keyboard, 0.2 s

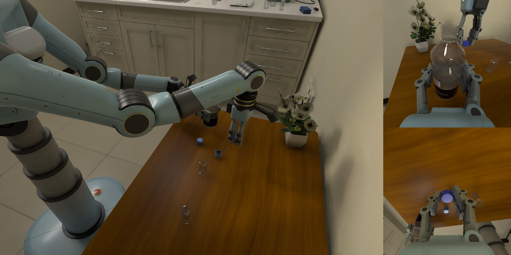R 152 506 532, 0 100 0, -51 0 -86, 26. L 84 514 691, 74 14 -65, -66 0 -75, 55. Camera 617, 0 65 76, 100 1 0

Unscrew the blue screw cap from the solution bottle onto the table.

R> d7 f36 s35 e11 x26 L> x10
